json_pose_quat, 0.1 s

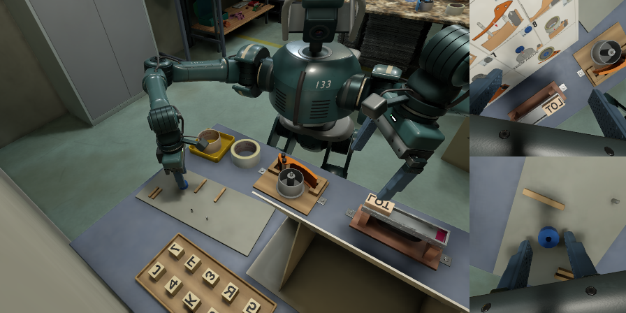R 493 -216 904, -1 0 -100, 83 56 0, 42. L 462 244 1128, 14 -22 -96, -84 -55 0, 110. Base. Camera 869 229 1513, -59 -40 -70, -49 87 -7
{"right": {"position": [0.493, -0.216, 0.904], "rotation": [0.004, -0.470, -0.882, 0.000], "gripper": 0.042}, "left": {"position": [0.462, 0.244, 1.128], "rotation": [0.065, 0.872, -0.470, 0.117], "gripper": 0.110}, "base": [0.000, 0.000, 0.000]}

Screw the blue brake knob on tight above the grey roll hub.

{"right": {"position": [0.495, -0.220, 0.903], "rotation": [0.004, -0.460, -0.888, 0.000]}}
